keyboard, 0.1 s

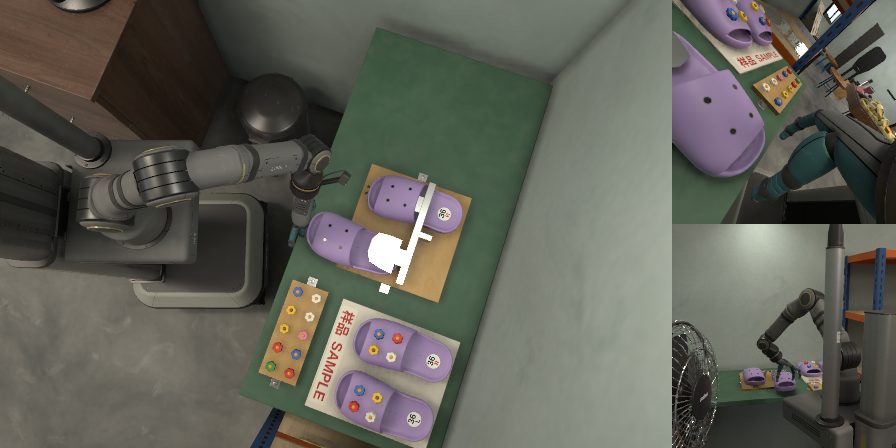R -70 1151 190, 0 100 1, -33 1 -94, 80, tips 13 -4 105, 18 73 106, 4 105 96. Base. Camera 1236, 0 99 15, 100 0 0

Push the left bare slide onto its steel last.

> a3 f10 w1 x4 thumb 0 2 0
